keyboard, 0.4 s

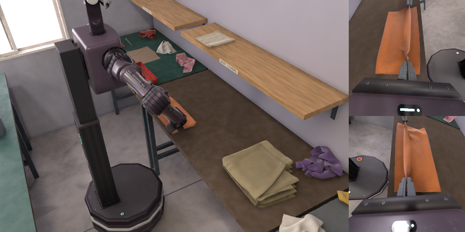R -72 1141 1454, -11 69 72, 82 -34 45, 2. L -205 1141 1720, 52 68 -52, -85 34 -40, 2. Base. Camera 1176, -4 59 80, 100 7 0

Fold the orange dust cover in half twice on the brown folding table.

R> d1 f4 x2 L> f4 w1 x2
